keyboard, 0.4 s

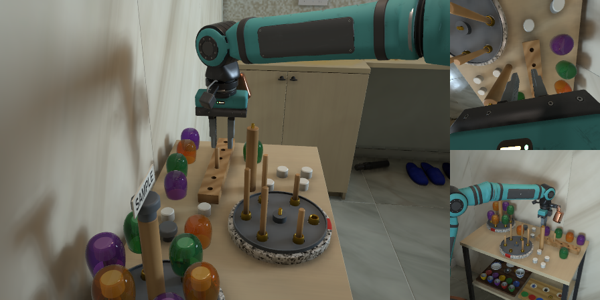R -6 395 771, 0 100 0, -99 0 11, 26. Camera 1316, 0 47 88, 100 0 0

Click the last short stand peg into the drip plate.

> a10 f22 w56
